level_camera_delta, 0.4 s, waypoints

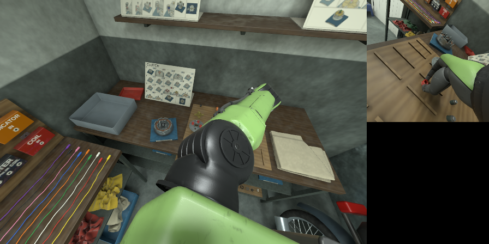R 225 706 483, -1 100 -2, -100 -1 -2, 5, tips 15 31 124, 16 59 125, 7 44 68, -10 41 60. Base. Head -66 52. Camera 752, 0 79 61, 100 0 0

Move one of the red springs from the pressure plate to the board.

R503502499501501499495t500506498i501494498m500500500r500500500 B500500500
